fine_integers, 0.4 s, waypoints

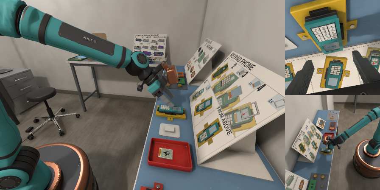R 598 468 73, 67 18 -72, -27 96 0, 71. Camera 728 -37 380, -42 77 -48, 88 47 -2
59799,46845,7318,-3185,23547,1267,7073

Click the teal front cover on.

54878,45487,13205,-3192,23540,1269,8018
